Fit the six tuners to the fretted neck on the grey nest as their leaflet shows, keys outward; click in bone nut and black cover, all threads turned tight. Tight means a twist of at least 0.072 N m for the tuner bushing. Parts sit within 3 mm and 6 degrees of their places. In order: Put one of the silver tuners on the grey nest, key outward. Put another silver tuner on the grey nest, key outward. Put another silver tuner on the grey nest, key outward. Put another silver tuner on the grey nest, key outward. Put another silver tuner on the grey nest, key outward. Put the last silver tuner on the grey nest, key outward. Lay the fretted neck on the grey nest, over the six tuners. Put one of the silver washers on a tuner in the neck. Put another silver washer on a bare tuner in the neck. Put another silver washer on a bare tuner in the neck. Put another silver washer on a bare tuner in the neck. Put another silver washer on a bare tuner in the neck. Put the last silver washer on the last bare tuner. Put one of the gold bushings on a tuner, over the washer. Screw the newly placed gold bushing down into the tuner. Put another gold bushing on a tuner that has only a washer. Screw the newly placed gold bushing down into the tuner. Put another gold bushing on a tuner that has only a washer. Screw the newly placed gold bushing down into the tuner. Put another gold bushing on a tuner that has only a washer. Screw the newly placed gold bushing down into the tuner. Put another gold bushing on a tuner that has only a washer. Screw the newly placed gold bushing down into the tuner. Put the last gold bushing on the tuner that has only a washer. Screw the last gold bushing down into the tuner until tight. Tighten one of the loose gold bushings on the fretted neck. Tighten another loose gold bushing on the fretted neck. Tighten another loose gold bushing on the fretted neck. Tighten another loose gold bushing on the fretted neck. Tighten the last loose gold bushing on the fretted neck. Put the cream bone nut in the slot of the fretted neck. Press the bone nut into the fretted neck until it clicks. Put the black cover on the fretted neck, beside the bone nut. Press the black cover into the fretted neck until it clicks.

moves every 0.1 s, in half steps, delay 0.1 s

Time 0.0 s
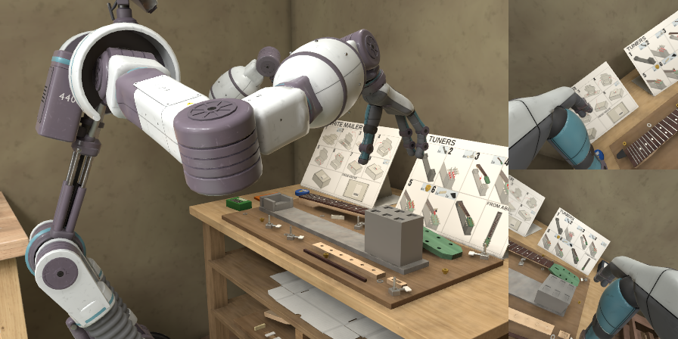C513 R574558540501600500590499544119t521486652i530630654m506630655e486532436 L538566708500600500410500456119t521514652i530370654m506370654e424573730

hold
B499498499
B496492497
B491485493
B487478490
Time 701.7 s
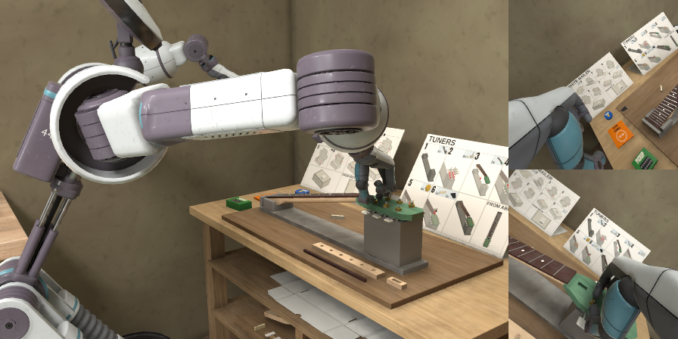C513 R574597573506600504578493562006t524539633i526577636m509555593e530516445 L478552721500600500407500464042t522484647i521399648m509445593e343529716

R502502500502500500500t501505500i501495500
R500500500502504500500i501495500
Rt500499500i500495500
R500500500500504500500i500495500
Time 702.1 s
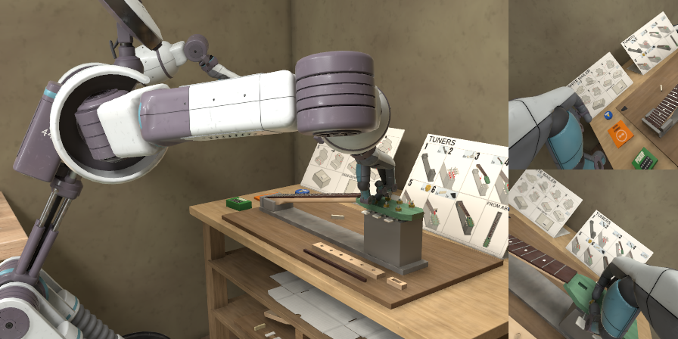C513 R574597573505600505578492562000t524543634i527572636m509555593e529516444 L478552721500600500407500464042t522484647i521399648m509445593e343529716

R502500500500504500500i501495500
R500502500500504500500t500502499i500498499
Rt501507497i501495496m500500498
R498500500500510500500t502512494i502490493m500499496
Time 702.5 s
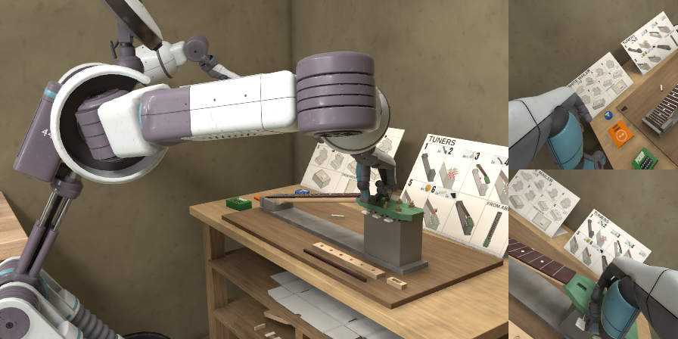C513 R575597573506600505579492560000t524541633i527569636m509555593e530517444 L478553721500600500407500464042t522484647i521399648m509445593e343529716

R498500500500524500500t502516493i503486491e509496515
R498500500500534500500i503485491m500500496
R498500500500536500500t503517492m500500496
R498500500500538500500i502484490m500500496
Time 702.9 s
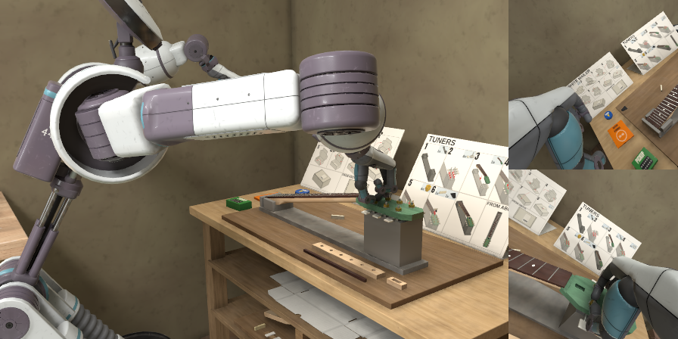C513 R575597573506600504589493545000t523542633i529570636m509554588e531516447 L478552721500600500407500464042t522484647i521399648m509445593e343529716

R498502502498538500500m500500496e520496540
R498502504498538500500
R498502502498538500500m500500496e520490544
R498502502498538500500
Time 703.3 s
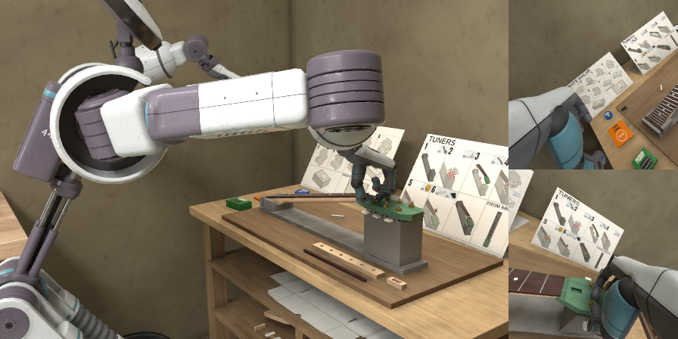C513 R574597573507600503598493519000t520543633i530570636m509554583e535516453 L478552721500600500407500464042t522484647i521399648m509445593e343529716

R498502502498540500500t507517492m500501497
R498502502498540500500
R498502502498538500500e520498548
R498502502498538500500
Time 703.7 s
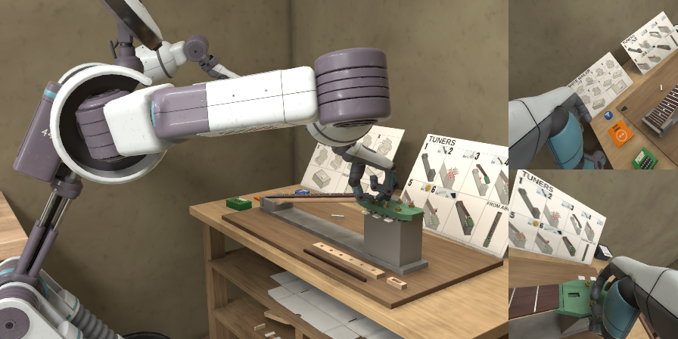C513 R574597573507600500599493491000t519543633i530570636m509555579e539516462 L478552721500600500407500464042t522484647i521399648m509445593e343529716

R498502502498538500500t510516492m500501499e518496550
R500500504498532500500
R500500504498520500500
Rt505509496i500491495
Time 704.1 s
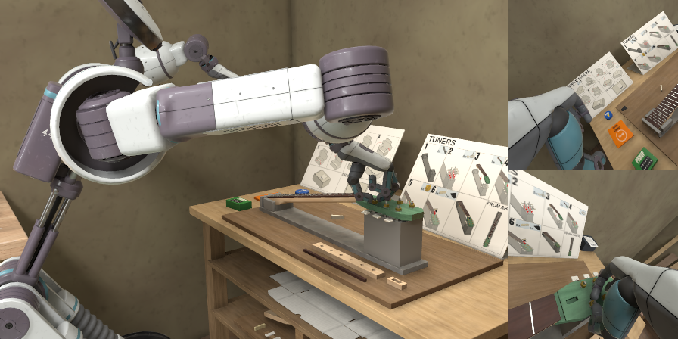C513 R574597573507600498594493467000t520543633i530569636m509556579e542515471 L478553721500600500407500464042t522484647i521399648m509445593e343530716

R500500502500504502500t500501500i500499500
Rt499499500i500501500
R500500502500502500500
R500500502500504500500t499498500i500502500
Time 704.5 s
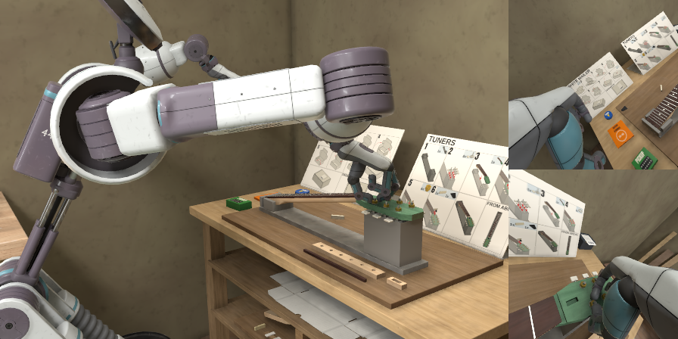C513 R574597573506600498593494464000t519543634i530570636m509556579e542515473 L478552721500600500407500464042t522484647i521399648m509445593e343530716

Rt500498500i500502500
R500500500498502500500t501495500i499506500m500499503
Rt503496500i498506500m500499507
Rt504499500i498504499m500500507
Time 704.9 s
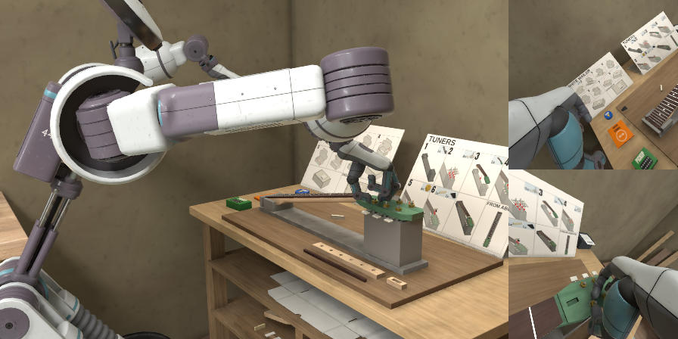C513 R573597573506600498592493463005t520539633i529574636m509555580e543516474 L478552721500600500407500464042t522484647i521399648m509445593e343530716

Ri498502499m500500508
Rt502501500m500500507
R500488500t501499500i498502500m500499505
R500464502t501495500i499505500m500499503e496480500
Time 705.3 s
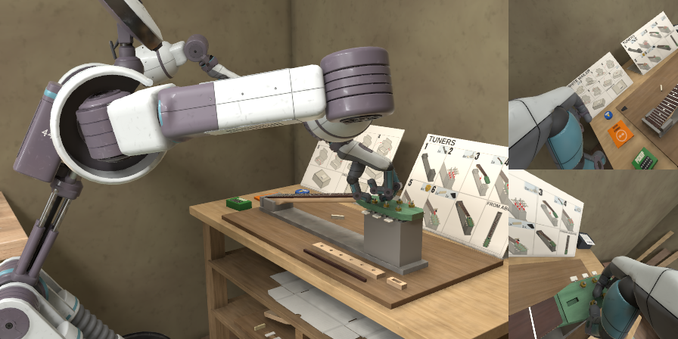C513 R573597573506600497592493463007t523539633i527577635m509555591e543516474 L478552721500600500407500464042t522484647i521399648m509445593e343530716

R496454518t501491502i499508500e499474512
R492468545t501490502i499510500e508482543
R487494573500502502500t500491500i498510500e518498572
R485506597t500493500e520498592
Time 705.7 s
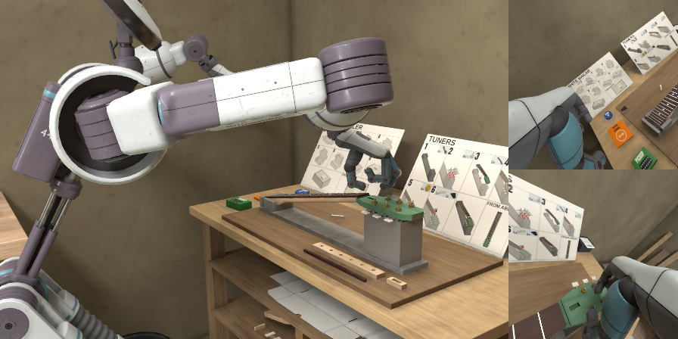C513 R572590579506600498592494462021t524529635i525587635m509554593e543512477 L477552720500600500407500464042t522484647i521399648m509445593e343530716

R482516605t500496499e518504606
R480520605500500500500t500499499e514510608
R480516605502500500500e508514605 Le498494498
R480516605e502514605
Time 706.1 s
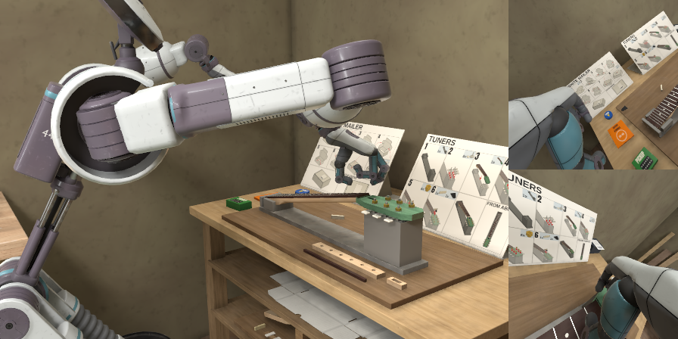C513 R569593601505600498592494462028t524525634i524592635m509554593e547513499 L478553721500600500407500464042t522484647i521399648m509445593e343530716

R480516605e499516604 Le498498500
R480520605502500500500e495522602
R478524604e491528600
R482510607502500500500e483512603
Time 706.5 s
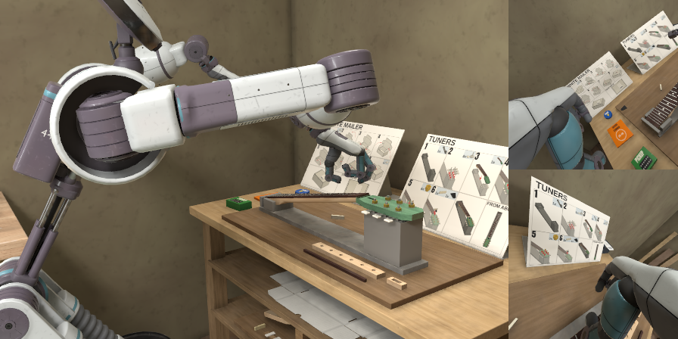C513 R565597624504600498592496461028t524525634i524592635m509554593e547517522 L478553721500600500407500464042t522484647i521399648m509445593e343529716

R481520603e479520600
R481528601e475528600
R484544591502500500500e474534590
R487568573e477548572
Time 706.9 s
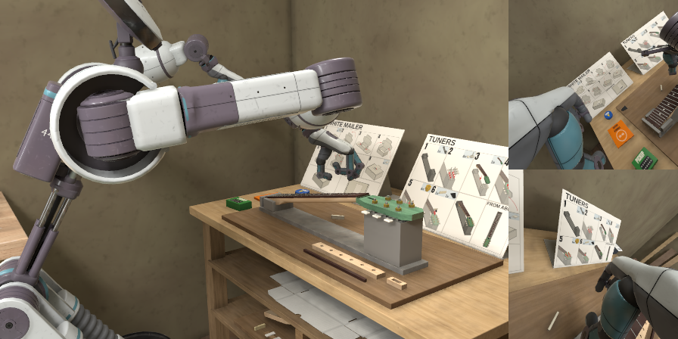C513 R561601646503600498592496461028t524525634i524592635m509554593e542521544 L478552721500600500407500464042t522484647i521399648m509445593e343529716

R493584550e481552554
R500592522e489556529
R504582504e495548510
R503570494e500544500
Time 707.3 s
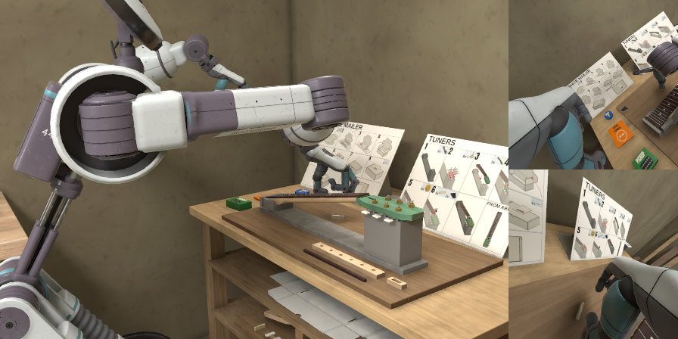C513 R560619655503600498592497461028t524525634i524592635m509554593e538531557 L478553721500600500407500464042t522484647i521399648m509445593e343529716

R502542496e500522498
hold
R500502500
hold
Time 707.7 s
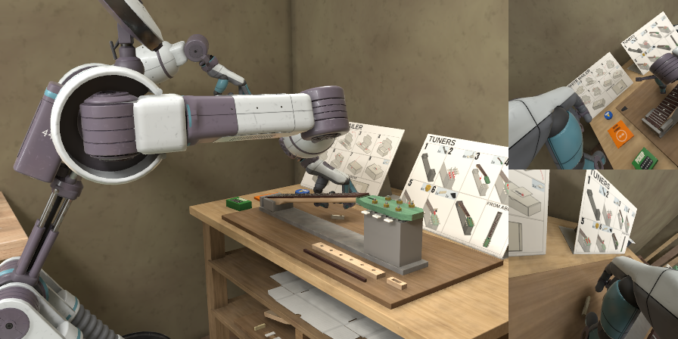C513 R560626655503600499592497461028t524525634i524592635m509554593e538537557 L478552721500600500407500464042t522484647i521399648m509445593e343529716

hold
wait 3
R500500498
hold
hold
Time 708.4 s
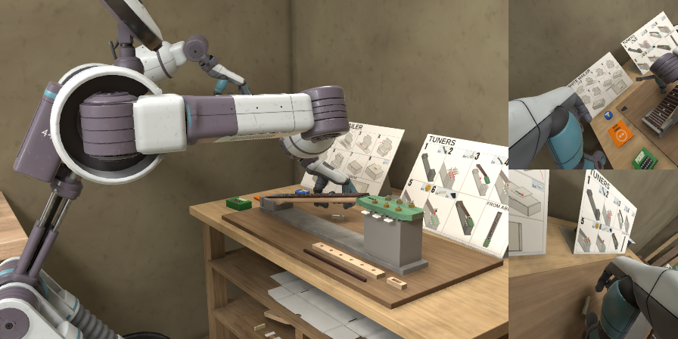C513 R560626654503600499592497461028t524525634i524592635m509554593e538537557 L478552721500600500407500464042t522484647i521399648m509445593e343529716

hold
R506516501
R510530503
R508532503
R506524501
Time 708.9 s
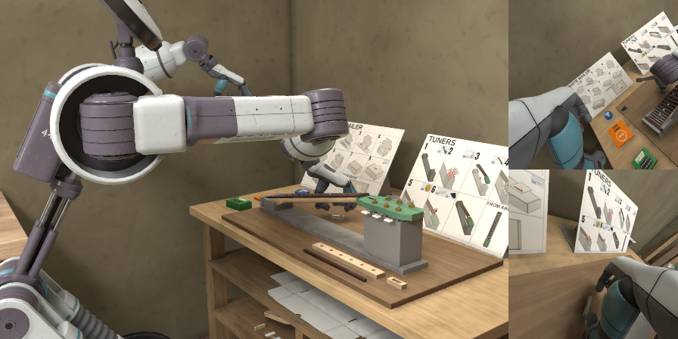C513 R561630654503600499592497461028t524525634i524592635m509554593e538539558 L478552721500600500407500464042t522484647i521399648m509445593e343529716

R502520498
R500518500
R500510500
R500504500
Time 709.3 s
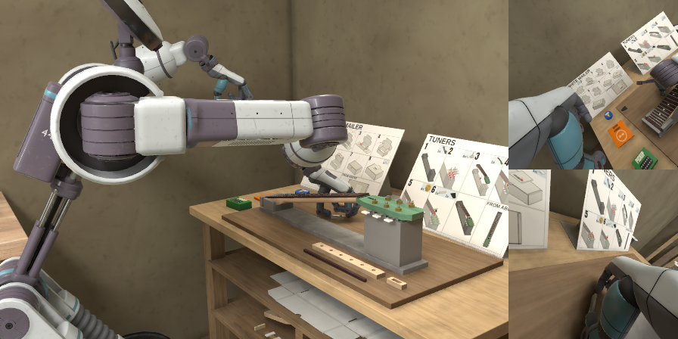C513 R562634654503600499592497461028t524525634i524592635m509554593e537543558 L478552721500600500407500464042t522484647i521399648m509445593e343529716

hold
Rt500502500i500499500
Rt500505500i501496500
Rt500505500
Rt500504500i501495500
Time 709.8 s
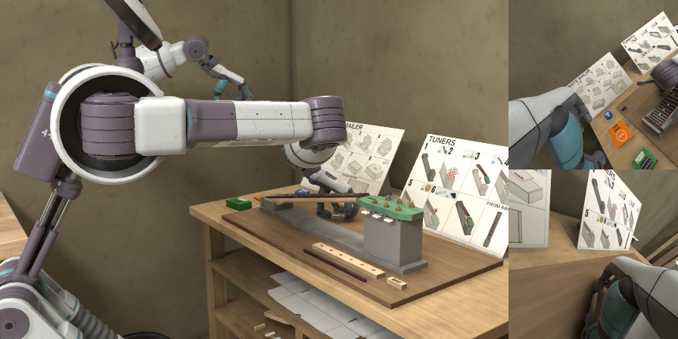C513 R562635654503600499592497461025t524527634i525591635m509554593e537543558 L478552721500600500407500464042t522484647i521399648m509445593e343529716

Rt500499499i500499499
Rt500500499i500497499m500500498
Rt500503498i500496498m500499496
hold
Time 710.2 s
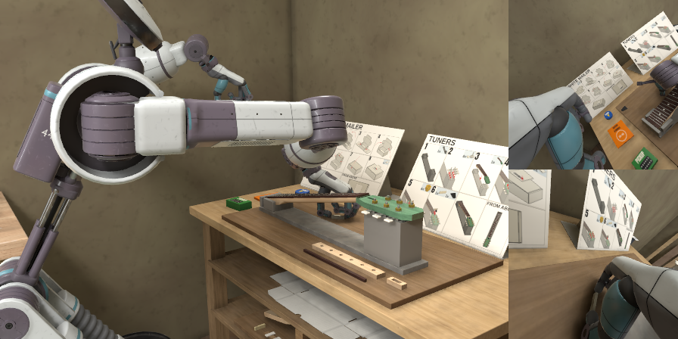C513 R562635654503600499592497461023t524528633i525588635m509554592e537543558 L478552721500600500407500464042t522484647i521399648m509445593e343529716

Rt501504499i501496499m500500496
Rm500500496
Rm500500496
R500496500m500500496
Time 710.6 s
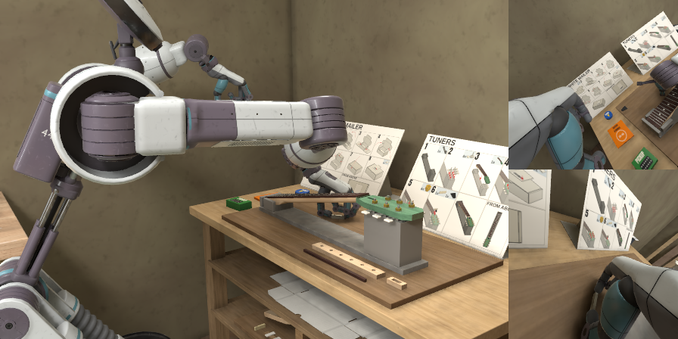C513 R562635654503600499592497461021t525529633i525588635m509553587e537543558 L478552721500600500407500464042t522484647i521399648m509445593e343529716

R500474500e502478496
R500446500500498500500i500496499m500500496e505462494
R500418498500496500500e509448485
R501406494500492500500e512442475
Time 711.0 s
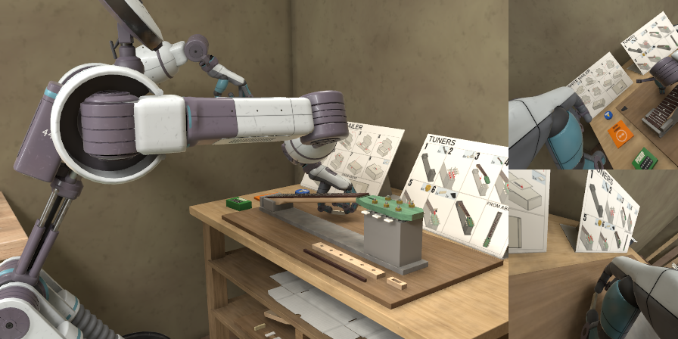C513 R562629655503600499592496461021t525529633i525588635m509553582e538539557 L478552721500600500407500464042t522484647i521399648m509445593e343529716

R504404476500486500500t500503500m500502498e520438452
R506410456500478502500e524432432
R508428432500472502500
R512442415500470502500
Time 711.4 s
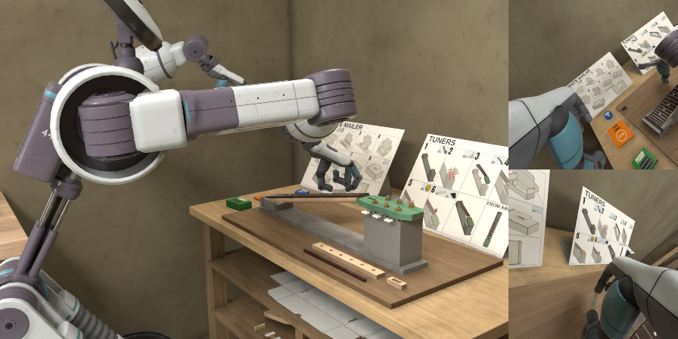C513 R562610650504600499596496471022t525529633i525587635m509555579e542526548 L478553721500600499407500464042t522484647i521399648m509445593e343529716

R511464401500468502500e526460372
R511470399500466502500
R511474399500466502500t500504499i501495499
R511474399500468502500e503478360 Le502500500
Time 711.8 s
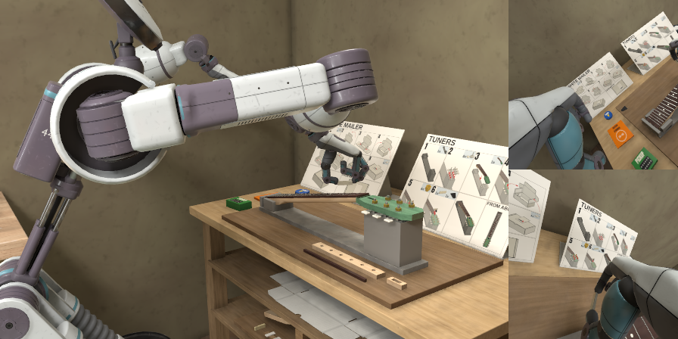C513 R564600630504600501600496495022t525529633i525587635m509555579e547516521 L478553721500600500407500464042t522484647i521399648m509445593e342529716

R511474397500468502500e495478359
R511472397500468502500e485482356
R511474397500468502500e477490355
R513476401500468502500e469492359
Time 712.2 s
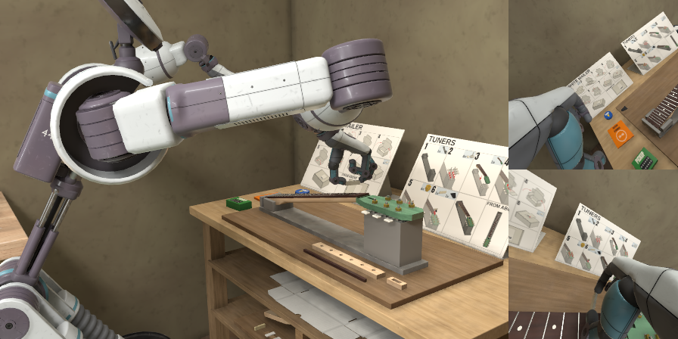C513 R566594609504600501598496519022t525529633i525587635m509555579e546512491 L478553721500600500407500464042t522484647i521399648m509445593e343529716

R510486415500470502500e467500380 Le500502502
R508500434500474502500e471508403
R507514465500482500500 Le500494500
R501536486500490502500
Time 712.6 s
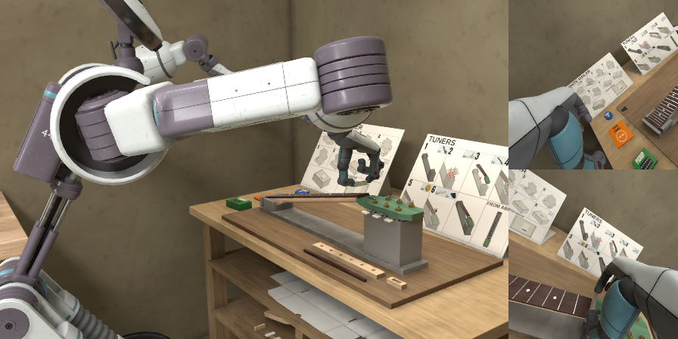C513 R568590591504600502591495540022t525529633i525587635m509555579e539511466 L478552720501600500407500464042t522484647i521399648m509445593e343530716

R502520502
hold
hold
R500498498
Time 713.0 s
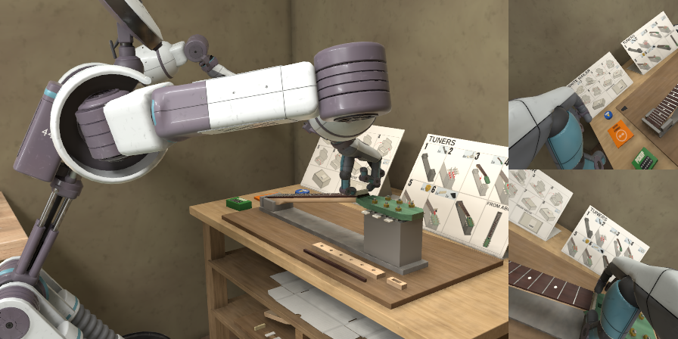C513 R568595589503600502589496545022t525529633i525587635m509555579e539514463 L478553721500600500407500464042t522484647i521399648m509445593e343529716

hold
hold
R504500500500496500500
R510500501500492500500
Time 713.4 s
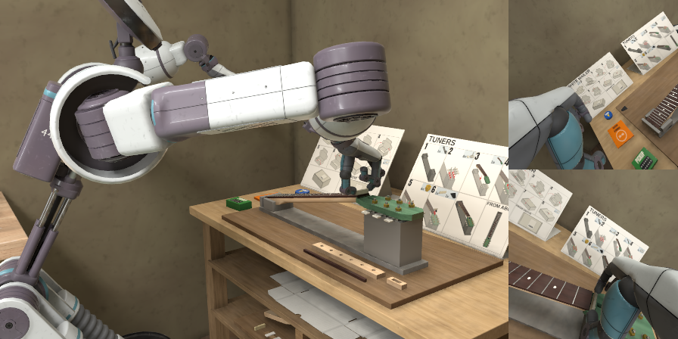C513 R568595589503600503590496544022t525529633i525587635m509555579e539513463 L478552721500600500407500464042t522484647i521399648m509445593e343529716

R510500501500492500500
R508500501500492500500
hold
hold
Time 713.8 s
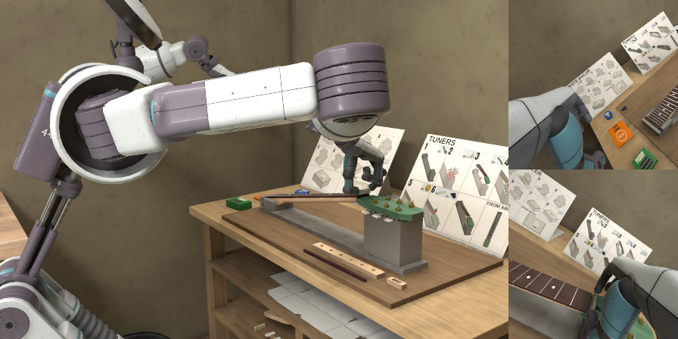C513 R570595589503600502587496550022t525529633i525587635m509555579e538514462 L478552721500600500407500464042t522484647i521399648m509445593e343529716

hold
hold
R500502502
R500504502500502500500
R500506502
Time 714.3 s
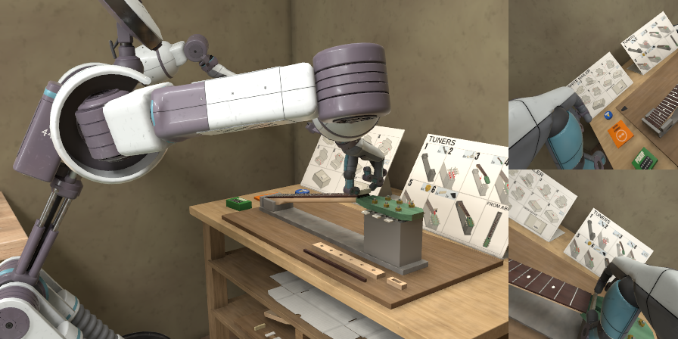C513 R570595589503600503587496550022t525529633i525587635m509555579e538514462 L478552721500600500407500464042t522484647i521399648m509445593e343529716

R500510500
R500508500
R500506500
R500504500
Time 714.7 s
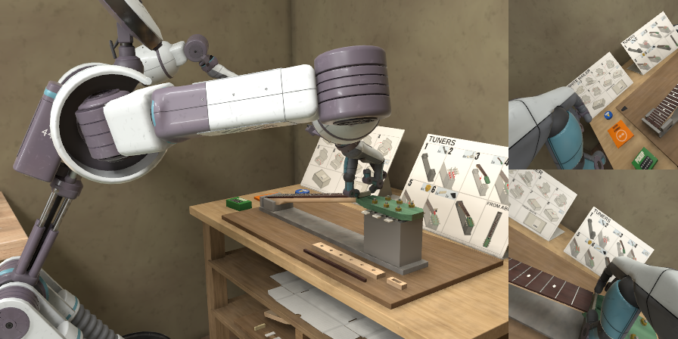C513 R570597589503600503587496549022t525529633i525587635m509555579e539515463 L478552721500600500407500464042t522484647i521399648m509445593e343529716

R500504500
hold
hold
hold
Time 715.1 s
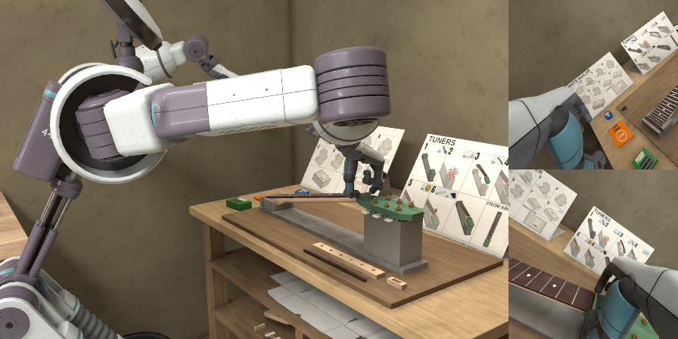C513 R571597589503600503587496549022t524529633i525587635m509555579e539515463 L478552721500600500407500464042t522484647i521399648m509445593e343529716

R500500500500502500500t500502499i500498499
Rt500499500i500499500
Ri500501500
R500500500500498500500t500499500
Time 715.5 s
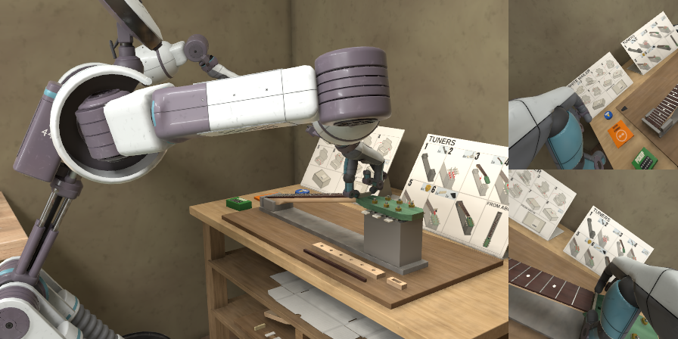C513 R571597589503600503587496548023t524528634i525588635m509555579e539515463 L478552721500600500407500464042t522484647i521399648m509445593e343529716

R500494500t500499500i500501500
R500488498t500498500i500501500
R500486500t500495501i500504500
R500488500t500502500i500498500m500499514
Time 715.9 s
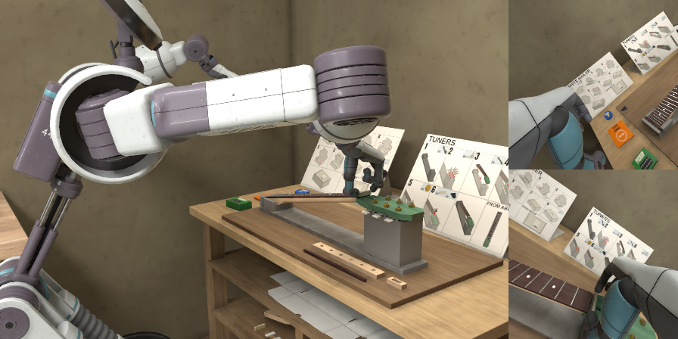C513 R571596589503600503587496549026t524526634i525589635m509555579e539515462 L478552721500600500407500464042t522484647i521399648m509445593e343529716

R502494502t500506500i500495500
Rt500506499
Rt500504500i501495500
R502498500500502500500t500502500i501495500
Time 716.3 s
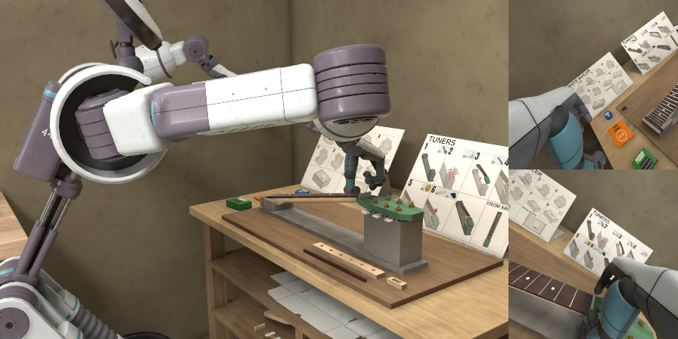C513 R571595590503600503587496549020t524530634i525585635m509554592e539514462 L478552721500600500407500464042t522484647i521399648m509445593e343529716

Rt500502500
R500500500500498500500t500502500
R500504500t500503500
R500506500t500500499i500498499
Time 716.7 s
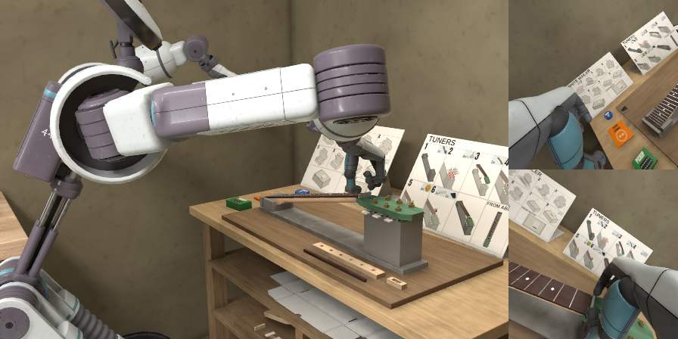C513 R571595590503600503587496549014t524533634i526581635m509554593e539514463 L478552721500600500407500464042t522484647i521399648m509445593e343529716

R500508500t500500499i499500500
R500508500t500501500i500501500
R500510500t500502499
R500512500t500502500
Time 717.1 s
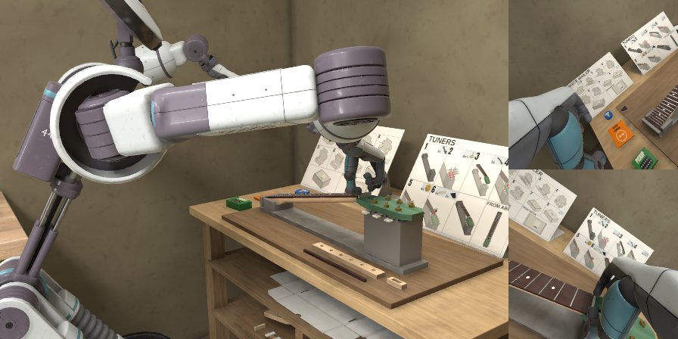C513 R571596590503600503587496550013t524534633i526580635m509554593e539515462 L478552721500600500407500464042t522484647i521399648m509445593e343529716

R500514500
R502518500i499501501
R502520500t499501501
R502522498
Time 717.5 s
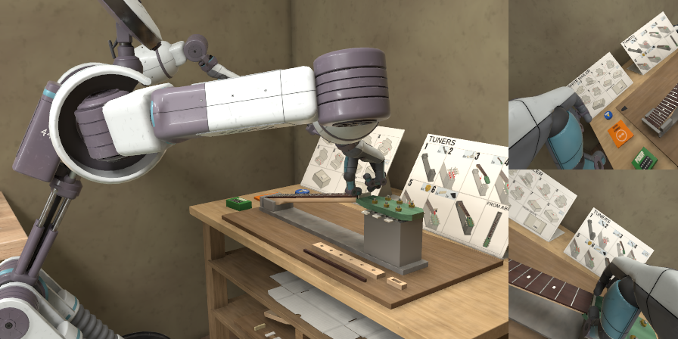C513 R571596590503600503587496550012t524535632i526581634m509554593e539516463 L477552721500600500407500464042t522484647i521399648m509445593e343529716

hold
Rt500501502i500501502
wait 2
R504516500i499501503
R504508500t500500503
R504502500e502494502
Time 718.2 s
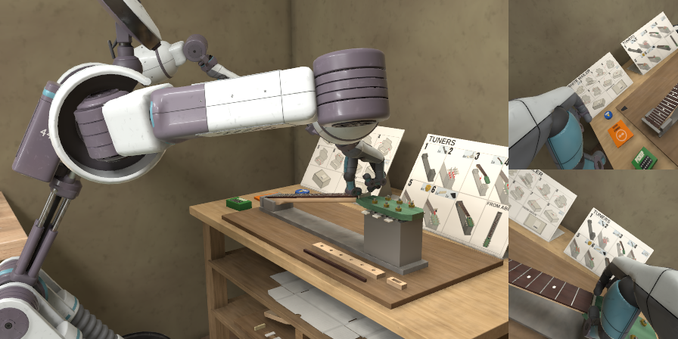C513 R571596590503600503587496549012t524536632i526581635m509554593e539516462 L477552721500600500407500464042t522484647i521399648m509445593e343529716

R502498498t500498502i499504502e498490502
R502496500t500494502i499508501
R500494500t499490501i498512500
R500494500500502500500t500486501i499512499
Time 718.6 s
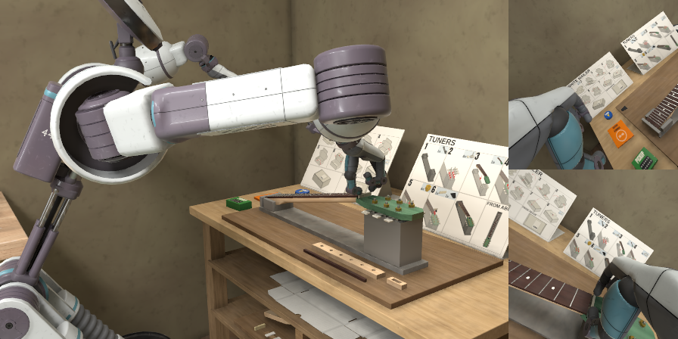C513 R571595590503600503587496550015t524534635i525584637m509554593e539515463 L478553721500600500407500464042t522484647i521399648m509445593e343530716

R498498498t500492499i499505498
Rt500498498i500500499
Ri500498499
R500506500500498500500
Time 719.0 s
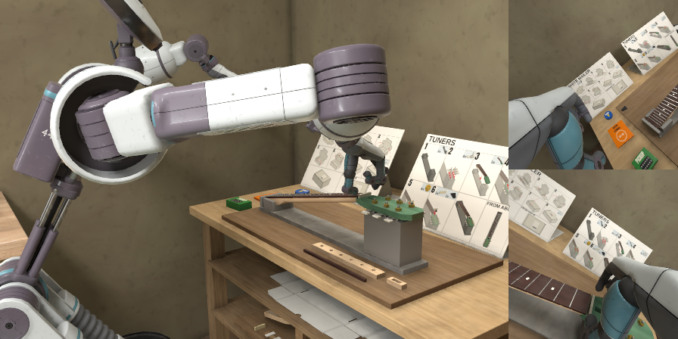C513 R571594589503600503587496549032t524522635i524594636m509554593e539514462 L478552721500600500407500464042t522484647i521399648m509445593e343530716

R500512500t500501499
R500514500
R500512500
hold
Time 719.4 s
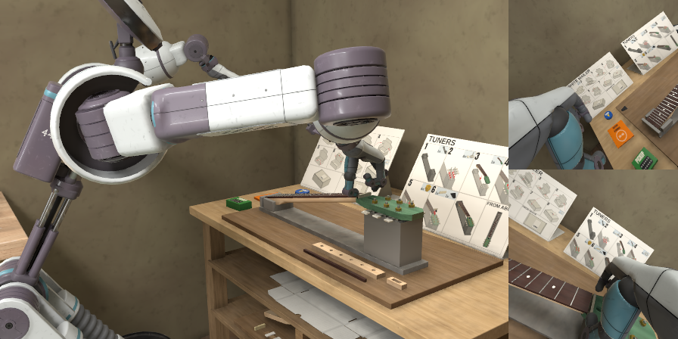C513 R571596589503600503587496550029t524524633i524593635m509554593e539515462 L478552721500600500407500464042t522484647i521399648m509445593e343530716

hold
Rt500501500i500498500
Rt501504500i501495500
Rt500504500
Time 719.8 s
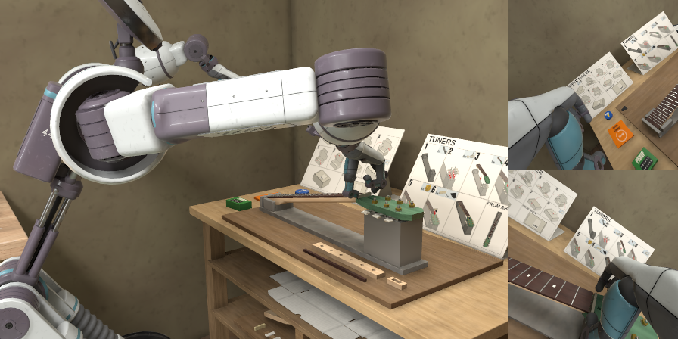C513 R571597589503600503587496550028t524525633i525591635m509554593e539516462 L478552721500600500407500464042t522484647i521399648m509445593e343530716

Rt500505500i500495500
Ri500495500
Rt500498500i499500500
Rt500500499i500499499m500500499
Ri500498499m500499496
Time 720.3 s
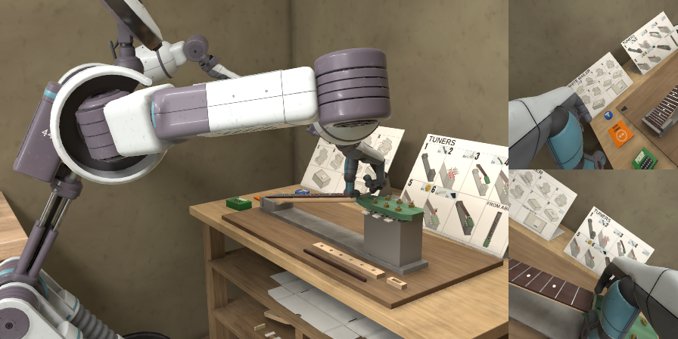C513 R571597589503600503587496549023t524528633i525587635m509554593e539516462 L478552721500600500407500464042t522484647i521399648m509445593e343530716

Rt500502499i500497499
Rm500500496
Rt500502500m500500496
Rm500500496
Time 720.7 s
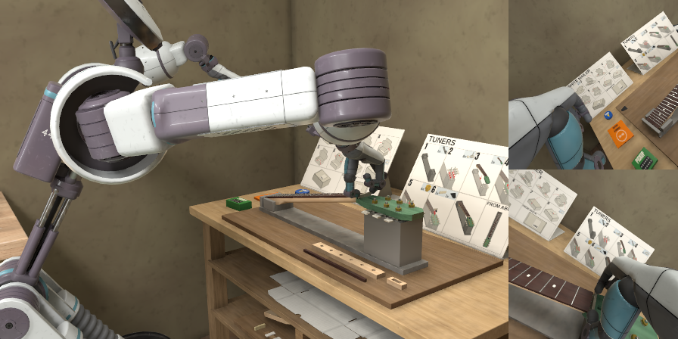C513 R571597589503600503587496549021t524529633i525587635m509554588e539516462 L478552721500600500407500464042t522484647i521399648m509445593e343530716

Ri500497500m500500497
Rm500501498
R500500500
R500498500
R500496500
